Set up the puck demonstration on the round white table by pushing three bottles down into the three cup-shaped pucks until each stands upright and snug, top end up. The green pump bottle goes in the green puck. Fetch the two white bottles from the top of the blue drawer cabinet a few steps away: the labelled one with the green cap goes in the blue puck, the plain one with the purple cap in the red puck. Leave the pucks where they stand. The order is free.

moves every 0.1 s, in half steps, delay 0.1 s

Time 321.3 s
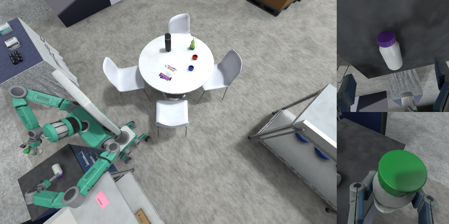C569 R193783263456554429415501553053e202710373 L244794210467587537423498436116e346732194

hold
L502496502
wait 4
L506496499
L506494499
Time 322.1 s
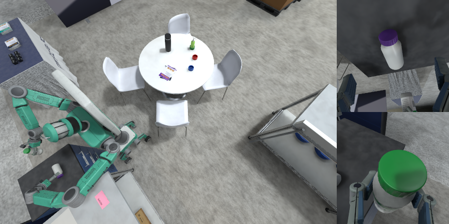C569 R193783263456554429415501553053e202710373 L244794211468587538424500435116e345732194

hold
L504496501
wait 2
L494522513500500500486
L483550525500500500475
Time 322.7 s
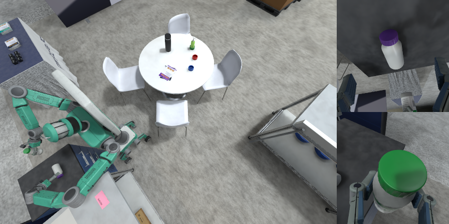C569 R193783263456554429415501553053e202710373 L244794211468587538424500435116e346732193

L475572536
L471574537500500500474
L475570534
L480560529500500502500
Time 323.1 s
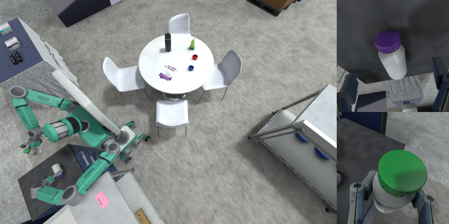C569 R193784263456554429415501553053e202710373 L239807217468587538424501435103e339738195

L485546522
L490534516
L495516509
hold
